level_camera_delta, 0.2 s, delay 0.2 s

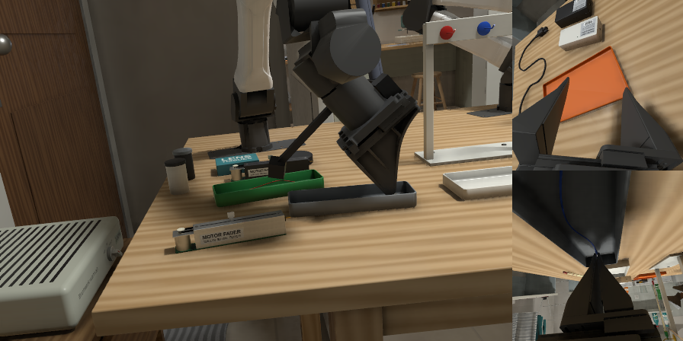R 146 209 569, 62 79 -3, 2 2 100, 2. L 610 124 832, 7 58 -81, -74 57 35, 75. Camera 231, -3 28 96, 99 11 0

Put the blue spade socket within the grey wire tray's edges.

R499501500500500500511
